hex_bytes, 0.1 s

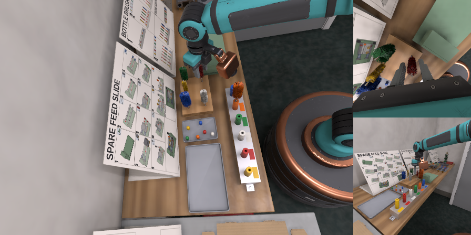R -21 638 506, 1 100 0, 68 0 74, 35. Camera 731, -16 89 44, 98 18 0

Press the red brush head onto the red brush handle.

8087FD821800800800AFA
